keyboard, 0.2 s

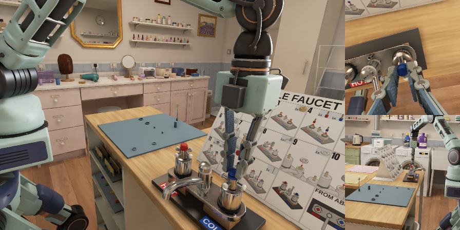R 135 216 348, 0 100 -1, 64 -1 -77, 17. Base. Camera 362, 1 31 95, 100 -3 0

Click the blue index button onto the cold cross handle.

> f1 x10
